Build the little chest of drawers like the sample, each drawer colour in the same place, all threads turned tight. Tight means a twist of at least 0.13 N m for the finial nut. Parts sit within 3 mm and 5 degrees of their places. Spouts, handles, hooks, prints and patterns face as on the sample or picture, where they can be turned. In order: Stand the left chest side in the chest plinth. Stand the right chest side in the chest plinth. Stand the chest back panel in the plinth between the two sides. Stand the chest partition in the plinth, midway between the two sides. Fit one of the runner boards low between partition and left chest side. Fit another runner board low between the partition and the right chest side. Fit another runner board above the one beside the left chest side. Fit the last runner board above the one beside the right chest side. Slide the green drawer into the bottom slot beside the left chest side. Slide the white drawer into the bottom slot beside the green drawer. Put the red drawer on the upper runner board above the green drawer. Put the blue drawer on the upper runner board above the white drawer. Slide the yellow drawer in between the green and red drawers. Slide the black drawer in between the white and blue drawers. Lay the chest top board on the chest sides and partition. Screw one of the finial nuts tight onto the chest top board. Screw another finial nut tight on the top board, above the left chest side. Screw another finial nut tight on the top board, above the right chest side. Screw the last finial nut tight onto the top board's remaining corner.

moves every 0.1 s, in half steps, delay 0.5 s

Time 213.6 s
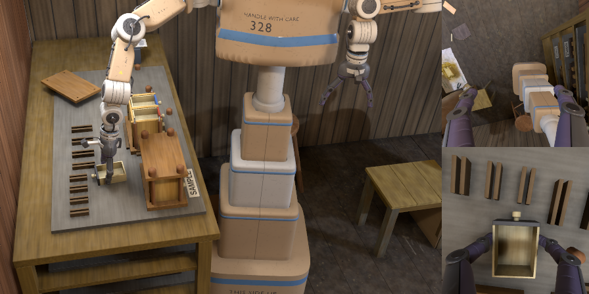C538 R419793589485599495468500595066t500458646i500541647e439687633 L607722595500600500400500503126t500575646i500426647e655643616

R503482502
hold
R502496504
hold
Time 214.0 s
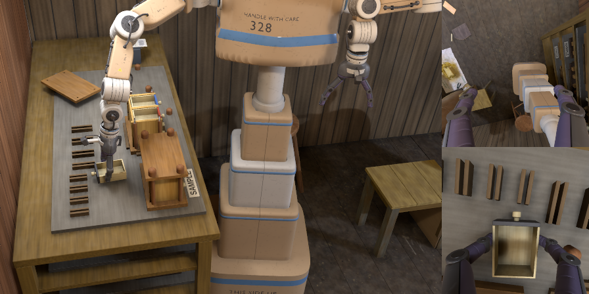C538 R419791589485599495468500595065t500459646i500541646e438685634 L607722595500600500400500503126t500575646i500426647e655643616

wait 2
R503492502 L502494504
R503480502e506492495 L503482502e497490498
R503464502e505478496 L503466502e498474496
R502450504e504468498 L502454504e497458498
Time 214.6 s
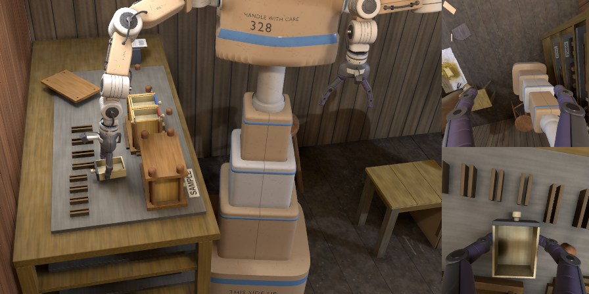C538 R419788589485599495468500595065t500459646i500541646e437683635 L607722595500600500400500503126t500575646i500426647e655643616

R502444504e502462501 L502446504e496452499
R502442504e503460500 L502444504e494452501
R503446502e504462498 L502448504e496454499
R503452502e506466495 L503456502e496458499
R502452504e505466496 L502456501e496458499
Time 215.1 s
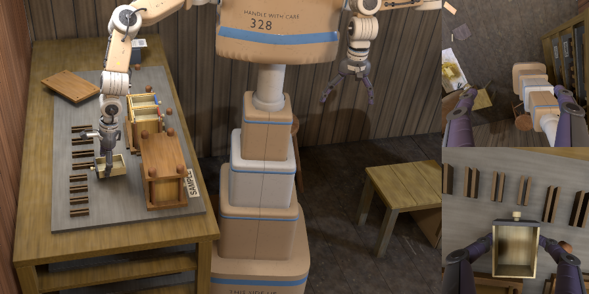C538 R419784589485599495468500595065t500459646i500541646e437680635 L607718595500600500400500503126t500575646i500426647e655640616

R502454504e505468496 L503456502e497460498
R500464503e510474493 L502464504e498464496
R502482504e512490491 L502484504e498482496
Re508502493
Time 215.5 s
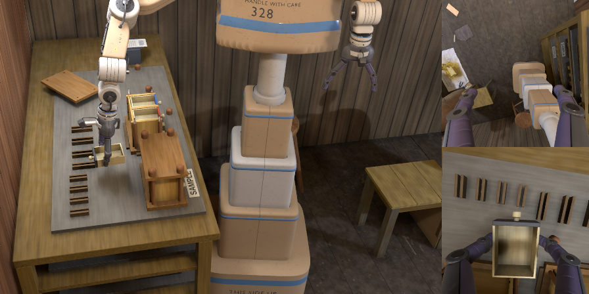C538 R419773589485599495468500595065t500459646i500541646e436671636 L607707595500600500400500503126t500575646i500426647e655629616

L503498502
hold
hold
hold
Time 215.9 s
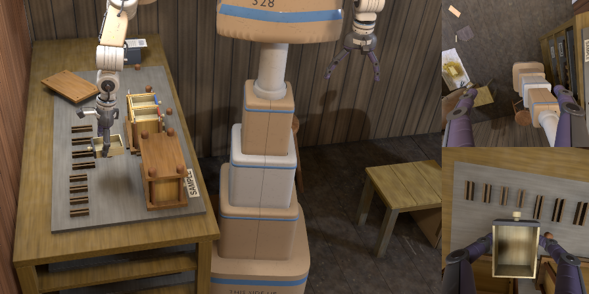C538 R419765589485599495469500595065t500459646i500541646e436663637 L607698595500600500400500503126t500575646i500426647e655620616

R503494502
hold
Re508492486
R504488505500506500500
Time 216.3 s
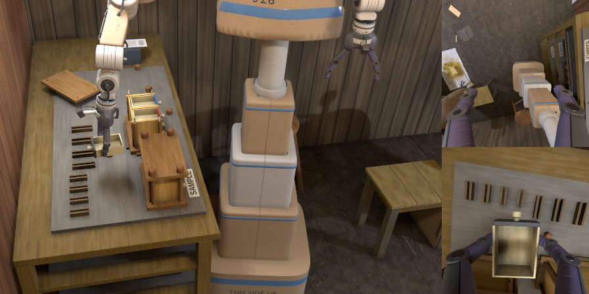C538 R419764589485599495468500595065t500459646i500541646e436663637 L607698595500600500400500503126t500575646i500426647e655620616

R504474508498516499500
R506464519496532495500
R512456534495548494500
R518456556494560491500
R524466572494564491500
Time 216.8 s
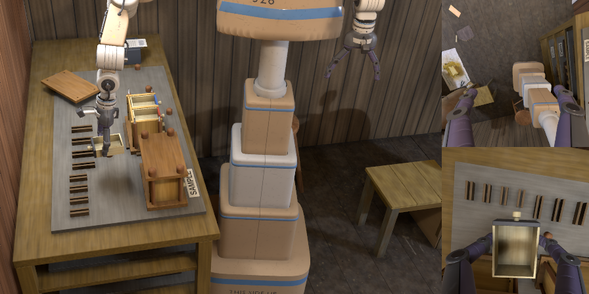C538 R419764589485599495469500595065t500459646i500541646e436662636 L607698595500600500400500503126t500575646i500426647e655620616

R528476580496566492500
R530484587496566492500
R532492588497564490500
R534496589499562492500
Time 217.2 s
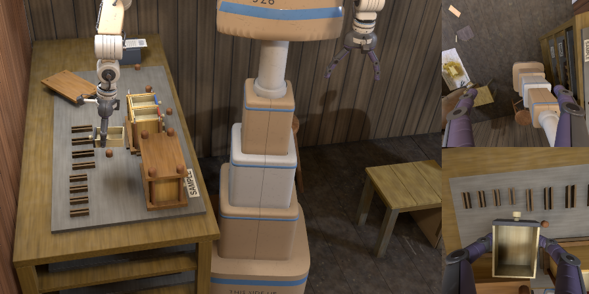C538 R421757594488599496497504600065t500459646i500541646e432658641 L607698595500600500400500503126t500575646i500426647e655620616

R536498586499562492500
R540498587499564492500
R546496583500562493500
R550496577500562493500
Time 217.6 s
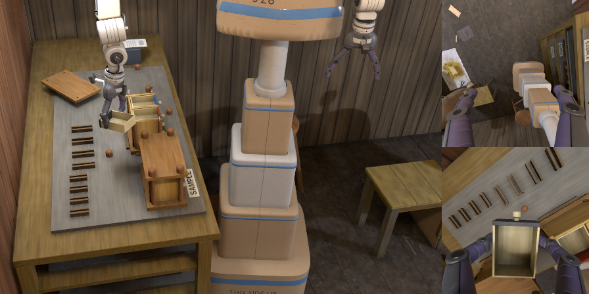C538 R426753611491600497545507589065t500459646i500541646e423655656 L607698595500600500400500503126t500575646i500426647e655620616

R557498572500562493500
R562498571503562492500
R566498569503564492500
R570498564502564494500
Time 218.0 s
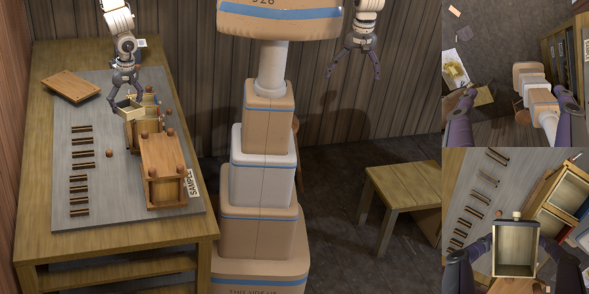C538 R434753629496600498581505559065t500459646i500541646e419653670 L607698595500600500400500503126t500575646i500426647e655620616

R572498558502562494500
R577498554503562492500
R564498545505552494500
R538500526502532497500
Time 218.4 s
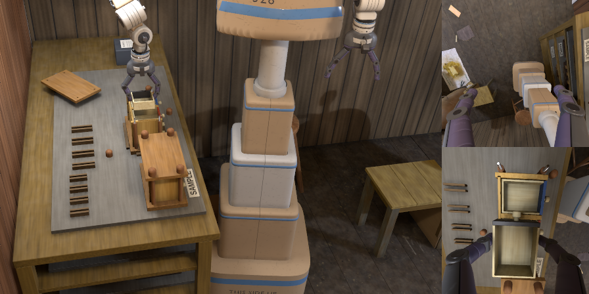C538 R447753645500600500599500516065t500459646i500541646e418652678 L607698595500600500400500503126t500575646i500426647e655620616

R524500515501518498500
R516500512501512498500
R515500513501512498500
R516500512501512498500
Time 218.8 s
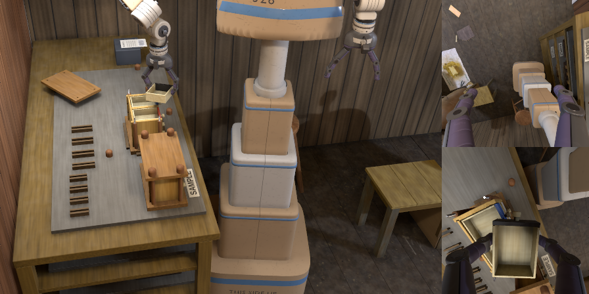C538 R462753657504600500596496471065t500459646i500541646e418653677 L607698595500600500400500503126t500575646i500426647e655620616

R516500512501514498500
R519500511501514498500e504504481
R527502510501512496500e508494462
R521504508502512497500e508484449
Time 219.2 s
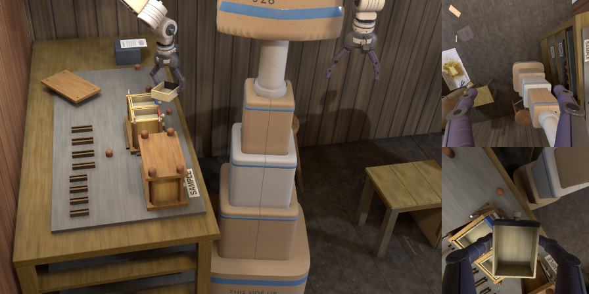C538 R467754660505600501590496457065t500459646i500541646e418656675 L607698595500600500400500503126t500575646i500426647e655620616

R517508517503526500500e514486441
R533518532506548499500e519516447
R540532537507560498500e519544471
R531548528508558496500e511552498
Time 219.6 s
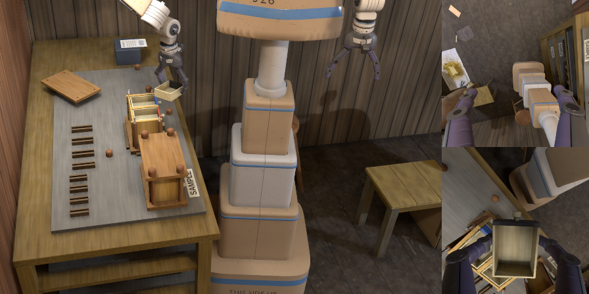C538 R471754662507600501585495448065t500459646i500541646e419657672 L607698595500600500400500503126t500575646i500426647e655620616

R515560516508552496500e507548515
R502566507506550495500e506540519
R493558500505544496500e502528521
R484542498504532498500e498516523
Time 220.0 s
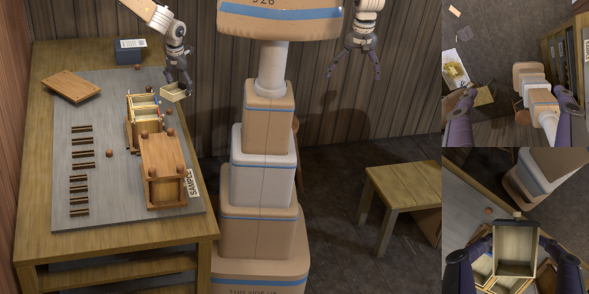C538 R477758666509600502569496427065t500459646i500541646e422657660 L607698595500600500400500503126t500575646i500426647e655620616

R478526499503520500500e494504525
R474520495501510498500
R478514496
R488506499
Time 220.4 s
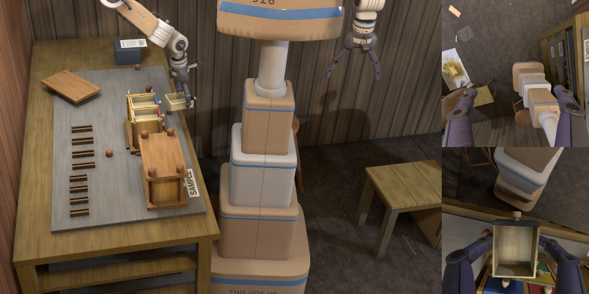C538 R480772668512599504535499406065t500459646i500541646e424668661 L607698595500600500400500503126t500575646i500426647e655620616

R499500502499500502500
hold
hold
R496498502498500499500
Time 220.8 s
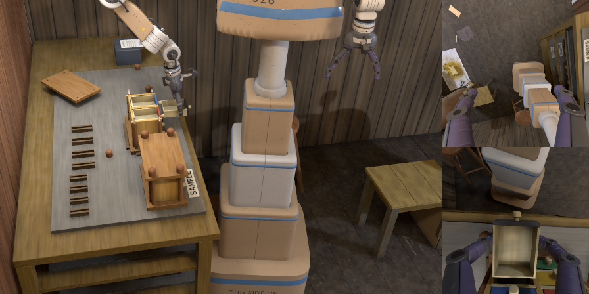C538 R474778667514599504522501402065t500459646i500541646e423670666 L607698595500600500400500503126t500575646i500426647e655620616

R490500500497500498500
R487500501
R487500501
R484498498
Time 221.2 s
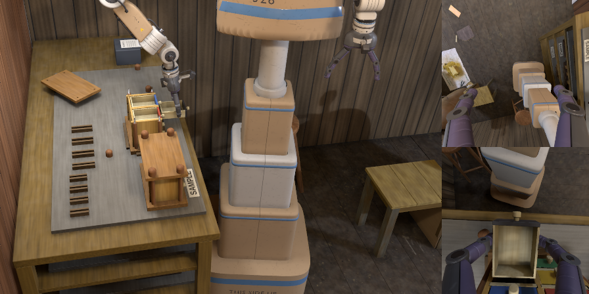C538 R474779667513599504522501402065t500459646i500541646e423669666 L607698595500600500400500503126t500575646i500426647e655620616

R481496496
R475496494
R468498493
R468498496
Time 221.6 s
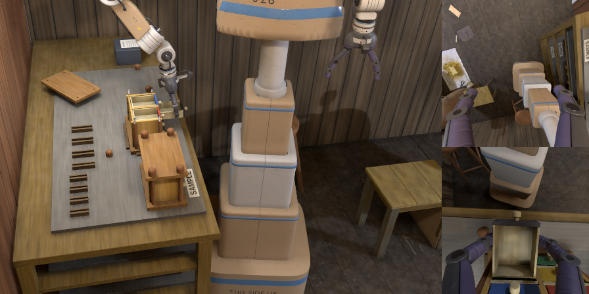C538 R471780667514599502522499402065t500459646i500541646e422668668 L607698595500600500400500503126t500575646i500426647e655620616

R472496497
R485496497
hold
R502498501
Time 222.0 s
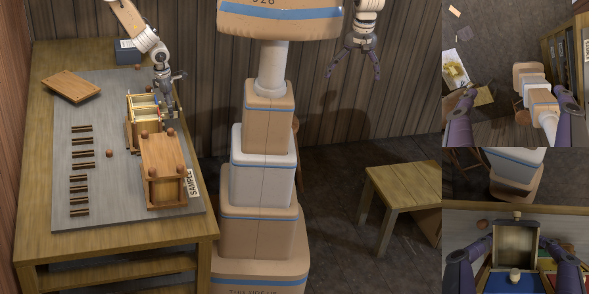C538 R466780665514599502522499402065t500459646i500541646e421666670 L607698595500600500400500503126t500575646i500426647e655620616

hold
hold
hold
R500498503
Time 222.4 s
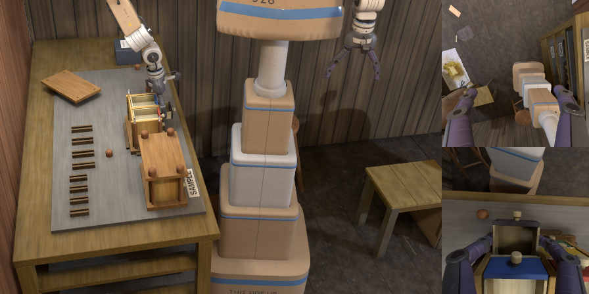C538 R461779664515599502522499402065t500459646i500541646e420663672 L607698595500600500400500503126t500575646i500426647e655620616

hold
hold
Rt500520496i500470493
Rt500507499i500490499
Rt500499500i500501500
Rt500497500i500503500
Rt500496500i500504500
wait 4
Re500504507
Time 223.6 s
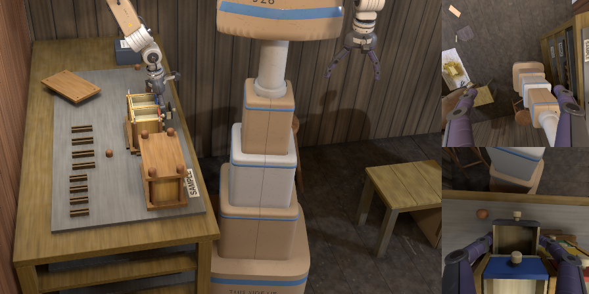C538 R461780664514599502522499402069t500457646i500543646e420663672 L607698595500600500400500503126t500575646i500426647e655620616

Re499506514
R502498504e500508517
Re501510518
hold
Re499504514
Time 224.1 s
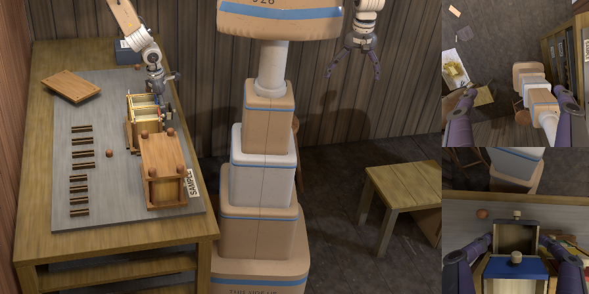C538 R461780664514599502522499402074t500455646i500545646e420663672 L607698595500600500400500503126t500575646i500426647e655620616

Re500508520
hold
Re502508514
Re502510521
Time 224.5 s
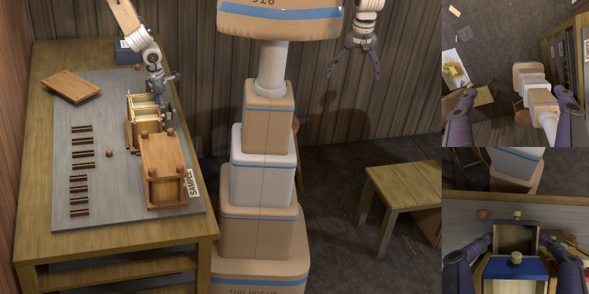C538 R461780664514599502522499402074t500454646i500545646e420665676 L607698595500600500400500503126t500575646i500426647e655620616

Re502510521
Re503510520
Re505512521
Re505514524
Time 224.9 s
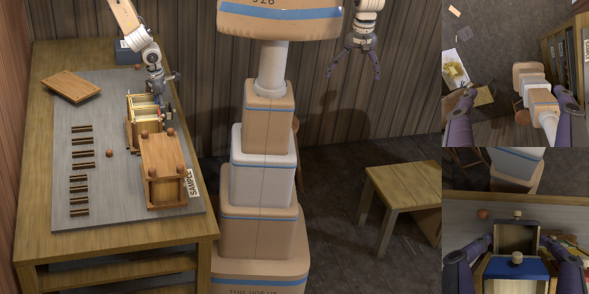C538 R461780665514599503522499402074t500454646i500545646e420666679 L607698595500600500400500503126t500575646i500426647e655620616

Re507516528
Re509520532
Re511522536
R506498502499500504500e513526532
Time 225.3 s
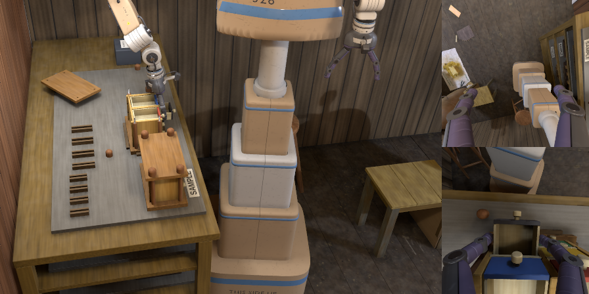C538 R461780664514599503522499402074t500454646i500545646e420668684 L607698595500600500400500503126t500575646i500426647e655620616

R510498503497500510500e515526521
R518496503495500516500
R519496504496500519500
R521498505495500521500
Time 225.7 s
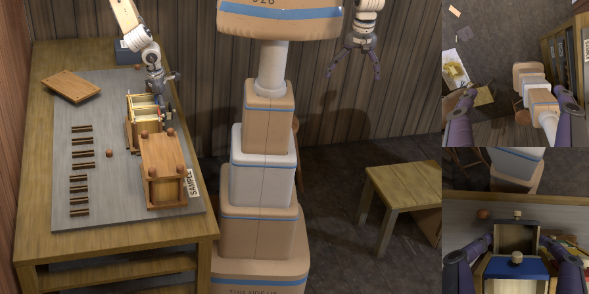C538 R461780664514599503522499402074t500454646i500546646e422671690 L607698595500600500400500503126t500575646i500426647e655620616

R521498505495500521500
R521496505495500521500
R522498507496500522500
R521498505495500521500
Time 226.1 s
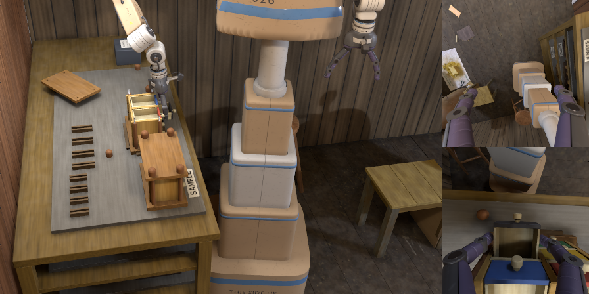C538 R462780665508600501522499402074t500454646i500546646e424676695 L607698595500600500400500503126t500575646i500426647e655620616

R521498505495500521500
R520498507497500520500
R521500505497500520500
R520500507495500521500e527536480
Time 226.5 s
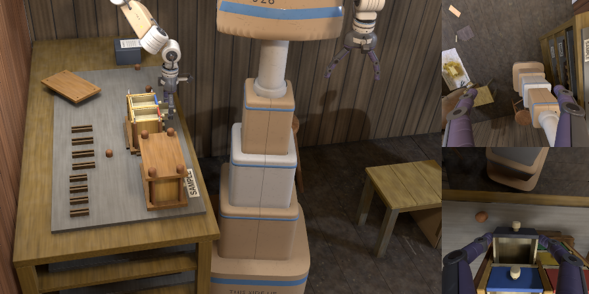C538 R466780665492600497522499403074t500454646i500546646e429684698 L607698595500600500400500503126t500575646i500426647e655620616

R518500506496500519500e525534479
R514500505497500515500e524526491
R506498505
hold
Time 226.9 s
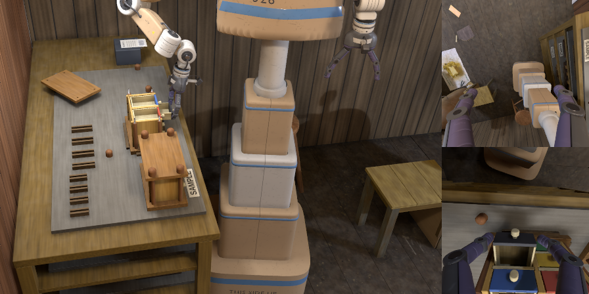C538 R470780666477597495522500403074t500454646i500546646e437693701 L607698595500600500400500503126t500575646i500426647e655620616

hold
hold
hold
Rt500505500i500495500
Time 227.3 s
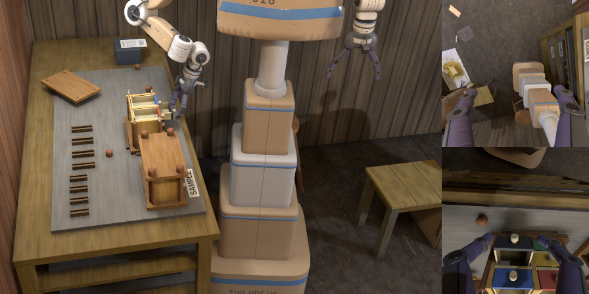C538 R473780666465593492522500403074t500454646i500546646e442700697 L607698595500600500400500503126t500575646i500426647e655620616

Rt500513500i500488500
Ri500488500
Rt500512500i500488500
Rt500503500i500496500
Rt500506499i500491499
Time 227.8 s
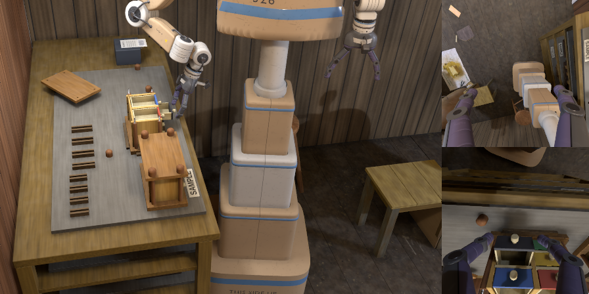C538 R473780667464593492522500403074t500455646i500545646e442700697 L607698595500600500400500503126t500575646i500426647e655620616

Rt500503500i500497500
Rt500504500i500495500
Rt500504500i500493499
Rt500514496i500479494
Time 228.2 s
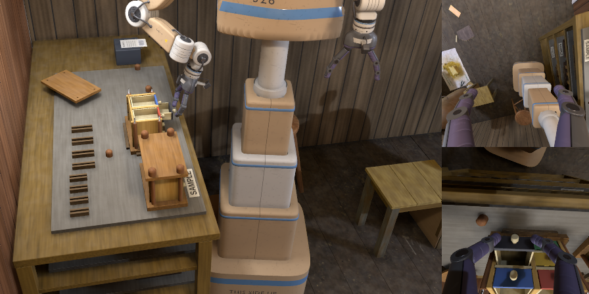C538 R473780667464593492522500403048t500469646i500533646e442700697 L607698595500600500400500503126t500575646i500426647e655620616

Rt500503499i500496499
R499498502t500497501i500504502
R497498500
R494498501
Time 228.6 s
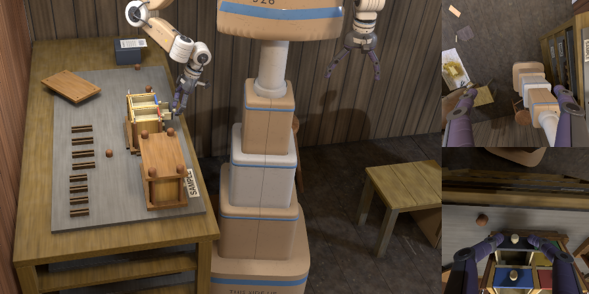C538 R473780667464593492522500403039t500473646i500528646e442700697 L607698595500600500400500503126t500575646i500426647e655620616

R494498501
R490498500i500501500
R486498499
R482498497
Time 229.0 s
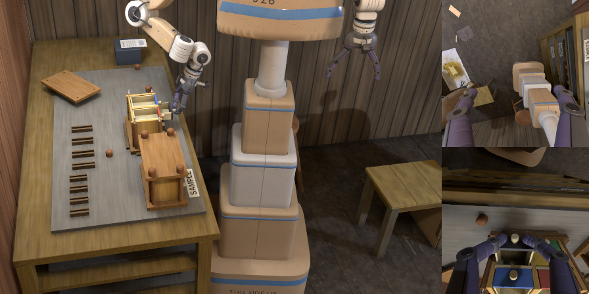C538 R473780666464593492522500403029t500476645i500522646e442700697 L607698595500600500400500503126t500575646i500426647e655620616

R482498497
R481498499
R480498497
R481500499
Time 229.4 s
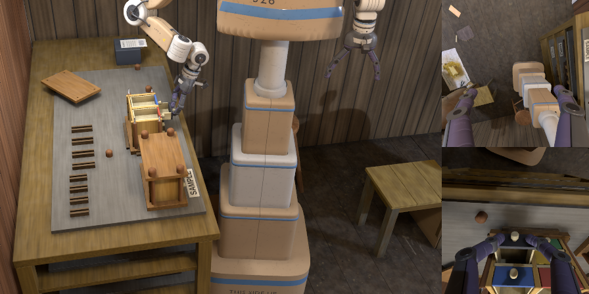C538 R471780666464593492522500403035t500474646i500525647e441699697 L607698595500600500400500503126t500575646i500426647e655620616

R481498499
R481498499
R481498499
R484498498
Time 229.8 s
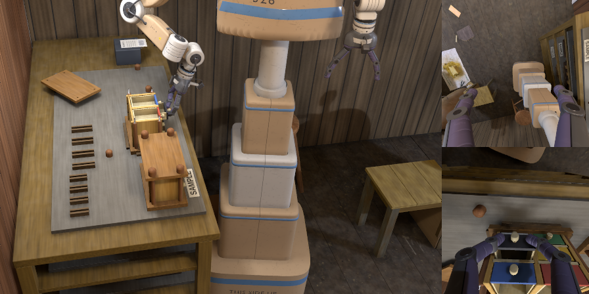C538 R466780665464593492522500403035t500474646i500526647e438697696 L607698595500600500400500503126t500575646i500426647e655620616

R486498499
R490500500
R490500500
Re495496486
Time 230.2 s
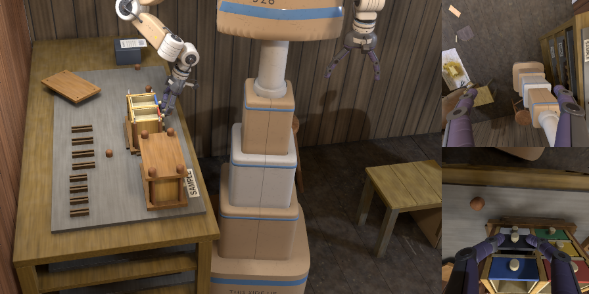C538 R462780664464593492522500403035t500474646i500526647e435693693 L607698595500600500400500503126t500575646i500426647e655620616

R499498504
hold
hold
R518494506t500498500i500502500
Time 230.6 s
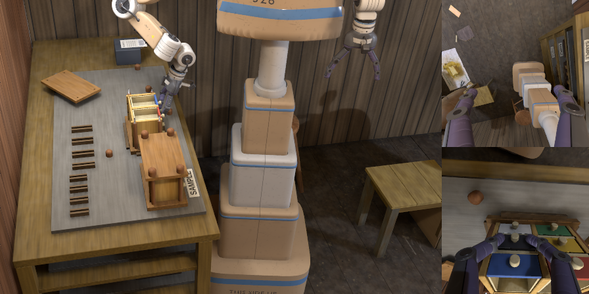C538 R459780663464593492522500403035t500474646i500526647e432691691 L607698595500600500400500503126t500575646i500426647e655620616

R536488509500498500500
R541484512502494501500
R539484511505492504500e561540569
R524490508503494502500e546528546
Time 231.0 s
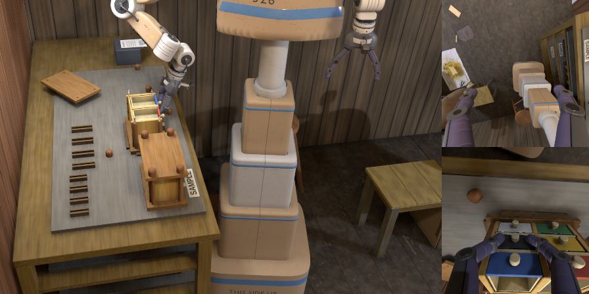C538 R458780663464593492522500403035t500474646i500526647e431690689 L607698595500600500400500503126t500575646i500426647e655620616

Re519510514
hold
R500498500
hold
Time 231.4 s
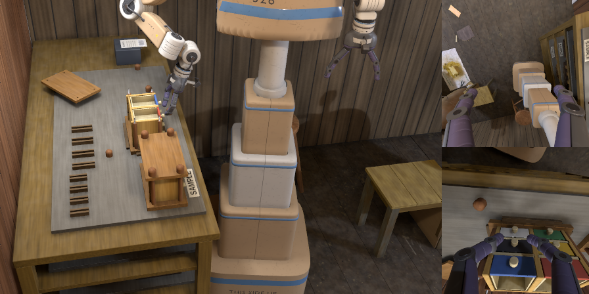C538 R465778665464593492525501403039t500472646i500527647e438695699 L607698595500600500400500503126t500575646i500426647e655620616

hold
R498496513509488502500t500488500i500512500
R493496527518474503500t500476500i500524500
R482496544525458503500t500466500i500534500
